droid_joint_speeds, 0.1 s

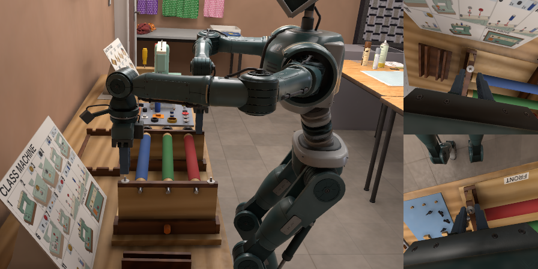R joints 92 -1 -96 94 -88 84 -95, 350 94 170, -1 0 -100, -18 98 0, 19. L joints 98 66 -99 73 -86 89 17, 491 488 206, 0 -1 -100, 18 -98 1, 27. Torso joints 387. Base. Camera 239 1362 651, 7 -93 -37, -99 -10 5

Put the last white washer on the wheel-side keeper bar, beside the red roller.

[0.00, 0.00, 0.00, 0.00, 0.00, 0.00, 0.00, 0.69, 0.00, 0.00, 0.00, 0.00, 0.00, 0.00, 0.00, 0.76, 0.000, 0.000, 0.000, 0.00]
